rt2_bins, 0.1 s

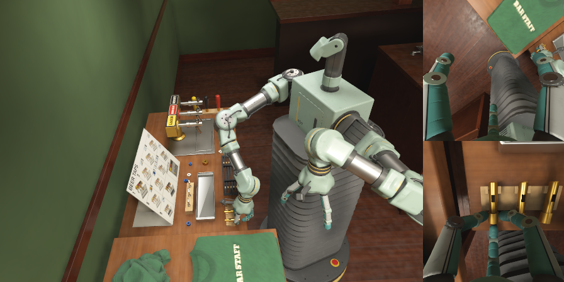R 439 49 23, 17 -6 -98, -76 -64 -9, 24, tips 0 -20 147, 17 10 147, -17 10 147. L 333 360 450, 0 0 -100, 84 -54 0, 142, tips 0 82 147, 71 -41 147, -71 -41 147. Base. Camera 758 808 1204, -22 -73 -65, -93 35 -8

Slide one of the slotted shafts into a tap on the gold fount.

0 128 128 128 128 128 128 228 128 130 128 126 127 128 130 127 128 128 128 128 128 128 128 0 128 128 128 128 128 128 128 128 128 128 128 128
